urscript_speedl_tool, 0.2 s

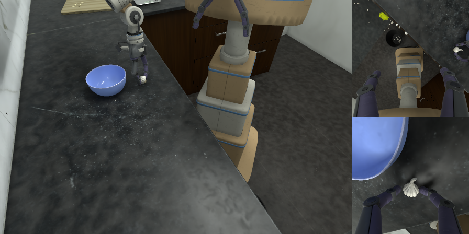R -147 538 719, 5 98 -22, 30 19 93, 39, tips 0 -28 147, 0 27 147. L 123 285 616, 0 100 0, -92 0 38, 126, tips 0 75 146, 0 -74 147. Camera 1401, -1 73 68, 100 2 0

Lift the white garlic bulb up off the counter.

speedl(in_tool([-0.004, 0.001, 0.008, 0.00, 0.00, 0.00]), a=5) # right
rq_move(182) # right
set_thumb([0.000, 0.015, 0.000]) # right
set_index([0.000, -0.016, 0.000]) # right
speedl(in_tool([0.000, 0.000, 0.000, 0.00, 0.00, 0.00]), a=5) # left
rq_move(0) # left
set_thumb([0.000, 0.000, 0.000]) # left
set_index([0.000, 0.000, 0.000]) # left
